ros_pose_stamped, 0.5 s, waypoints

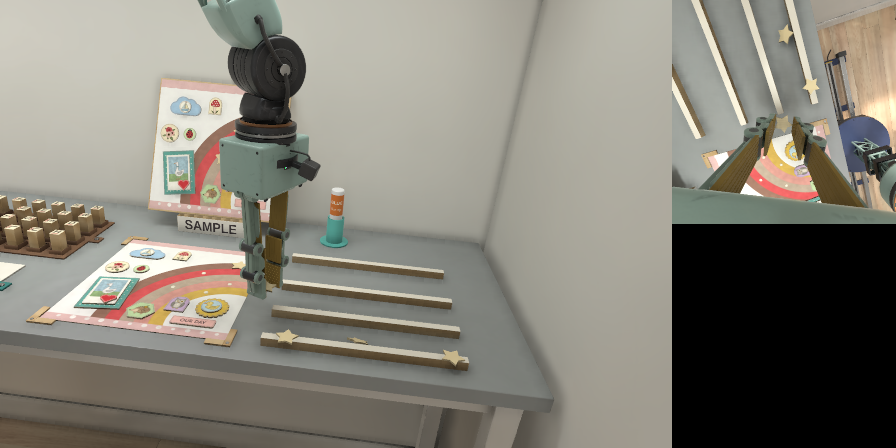R 460 -556 75, 0 -2 -100, -90 44 -1, 33. Camera -198 -687 464, 92 3 -39, 6 -99 8
pose: {position: {x: 0.4597, y: -0.5564, z: 0.0745}, orientation: {x: 0.529, y: -0.849, z: 0.007, w: 0.004}}
gripper: {position: 0.0332}

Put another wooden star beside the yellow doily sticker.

pose: {position: {x: 0.4996, y: -0.4550, z: 0.0617}, orientation: {x: 0.469, y: -0.883, z: -0.001, w: -0.001}}
gripper: {position: 0.0285}
